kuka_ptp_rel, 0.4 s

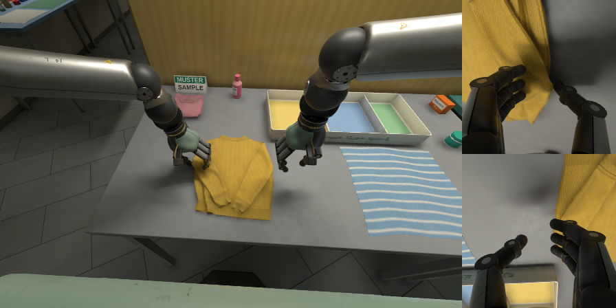R joints 120 35 -116 119 -71 18 81, 461 -160 109, -1 0 -100, 0 100 0, 34, tips 0 -27 145, 23 25 147, 0 25 147, -23 25 146. L joints 109 39 -121 111 -54 11 72, 504 138 29, 2 -24 -97, 0 97 -24, 43, tips 0 32 145, 23 -27 147, 0 -29 146, -23 -28 147. Torso joints 660. Base. Head 3 52. Camera 130 4 559, 61 3 -79, 5 -100 0

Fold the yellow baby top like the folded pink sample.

R: GRIP(34.7)
L: PTP_REL {A1 0.44, A2 -0.98, A3 0.04, A4 -0.18, A5 -1.12, A6 0.17, A7 0.66}
L: GRIP(44.4)
